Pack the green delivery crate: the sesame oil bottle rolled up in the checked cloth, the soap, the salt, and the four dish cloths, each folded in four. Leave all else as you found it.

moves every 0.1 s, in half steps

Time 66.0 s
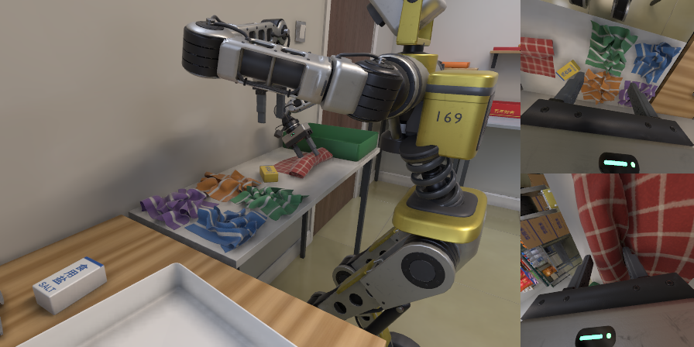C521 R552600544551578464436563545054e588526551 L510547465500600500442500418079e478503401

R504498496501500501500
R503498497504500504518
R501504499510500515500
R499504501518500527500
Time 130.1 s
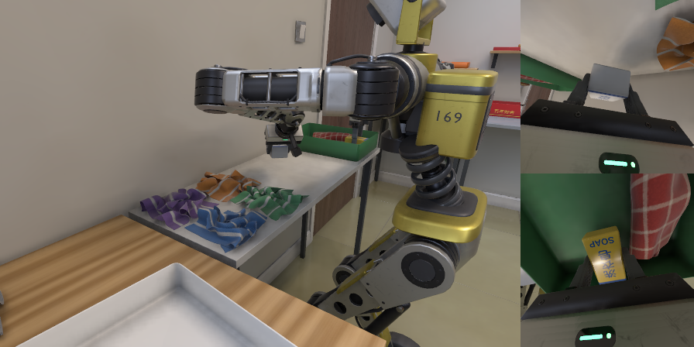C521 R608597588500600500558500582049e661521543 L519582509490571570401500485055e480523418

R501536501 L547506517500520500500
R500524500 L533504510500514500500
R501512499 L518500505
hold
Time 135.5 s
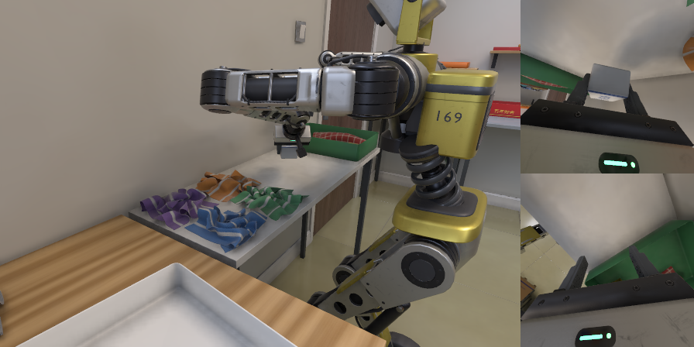C521 R558563562491599493443500582075e635510555 L526583512498571570400500496055e481523422

R464494478495468507500
R465496475495470507500
R466496474497470505500
R465494472496470504504
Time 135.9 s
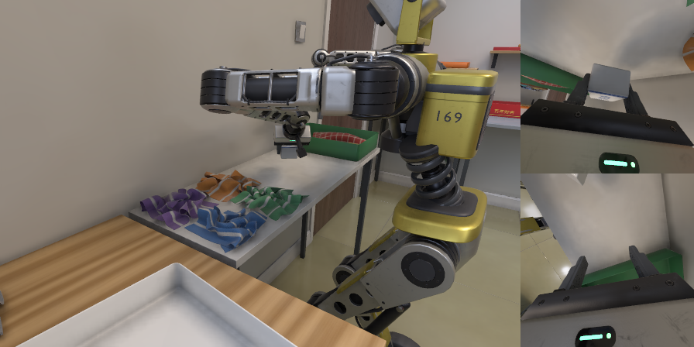C521 R550562557489599488426500567075e629509556 L526583512498571570400500496055e481523422

R466496471496470504500
R468498467496470504500
R469498466497472503500
R470500463497472503500
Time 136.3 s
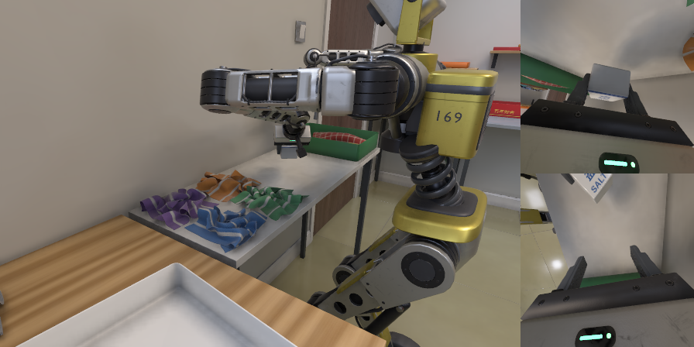C521 R543562550490598483413500549079e622508557 L526583512498571570400500496055e481523422

R470504460496472501500
R470506457496472501503e462494499
R469508456494472502500e460494498
R469512456494470502500
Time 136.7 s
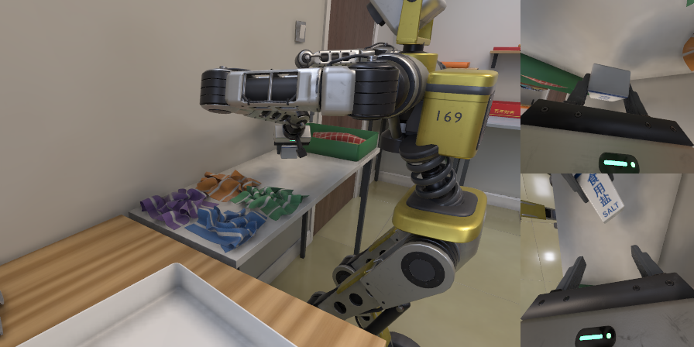C521 R537563540493597477404500529082e614507556 L526583512498571570400500496055e481523422

R467518454494470502500
R466520453493470501500
R466520450493470501500
R467522451493470501500
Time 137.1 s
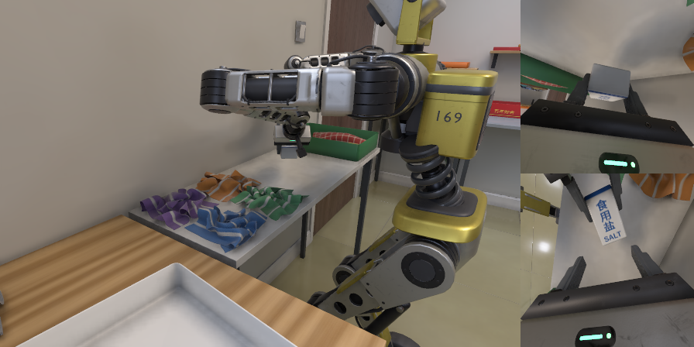C521 R530567531498596472400500510082e603510555 L526583512498571570400500496055e481523422

R473518460496476501500
R480512472496482501500
R490506485
hold
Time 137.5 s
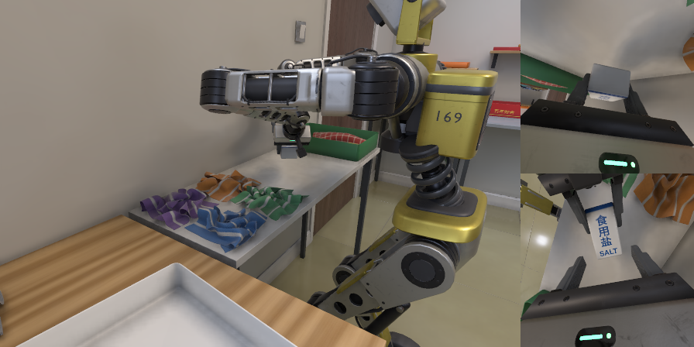C521 R526570525501595469400500496082e596512554 L526583512498571570400500496055e481523422

hold
R500500500
R500502500
R500508497
R500514494
R500522492
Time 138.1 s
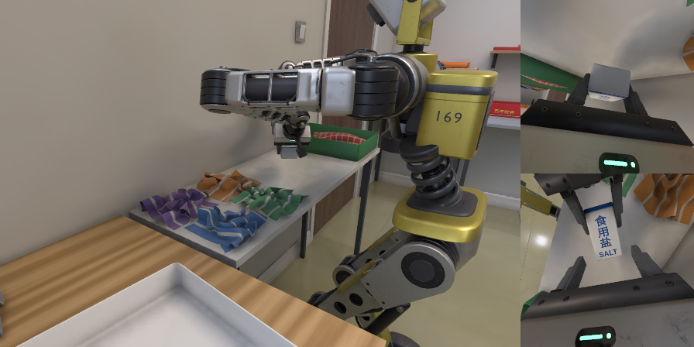C521 R526571525501595469400500496082e596512554 L526583512498571570400500496055e481523422

R501530489
R502534487
R502534487501498501500
R502534487
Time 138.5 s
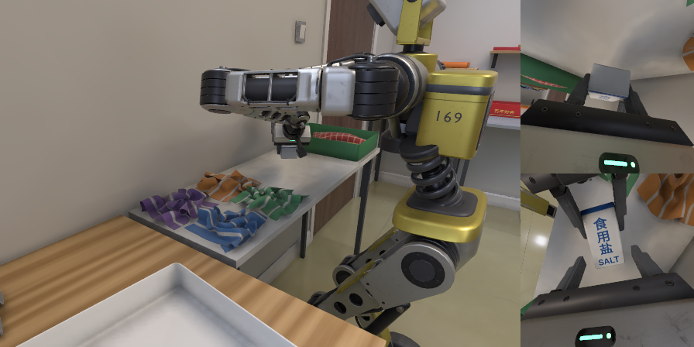C521 R526578522501595469400500496082e595515554 L526583512498571570400500496055e481523422

R499532487e493508498
R499526490e493506498
R499518493e496502498
Re500502500
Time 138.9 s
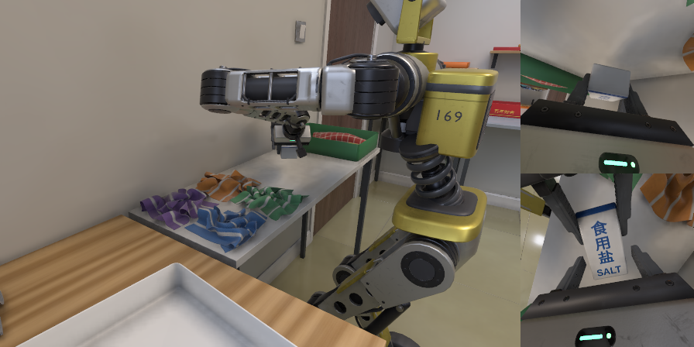C521 R526584520501595469400499495082e594517554 L526583512498571570400500496055e481523422

hold
hold
hold
R500500500500500500486
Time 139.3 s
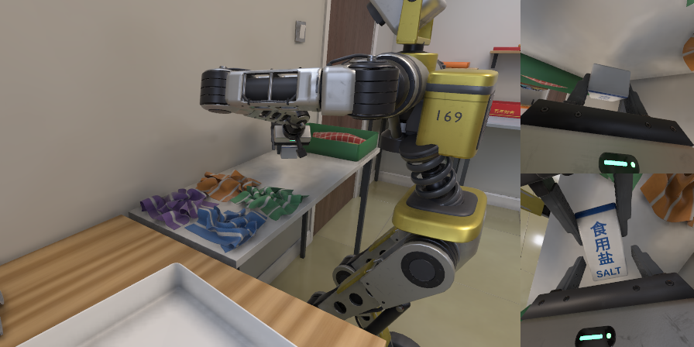C521 R526584520501595469400499495082e594517554 L526583512498571570400500496055e481523422

hold
hold
hold
R500500500500500500490
